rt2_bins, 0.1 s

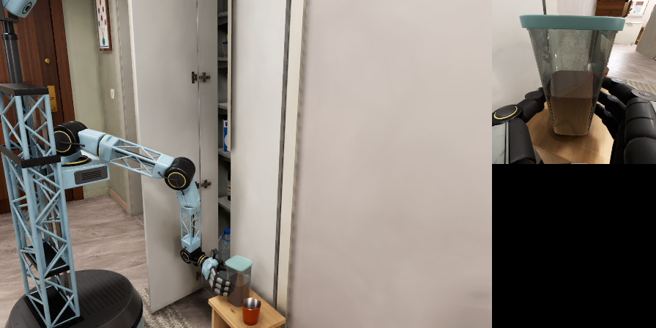R 523 -558 437, 16 -97 -20, -99 -16 0, 84, tips 0 -58 176, 30 50 178, 0 49 178, -30 49 178. Camera -481 -1638 1433, 68 68 -28, 71 -70 2

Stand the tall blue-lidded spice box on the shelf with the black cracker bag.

0 128 128 129 128 128 128 141 128 128 128 128 128 128 128 128 128 128 128 128
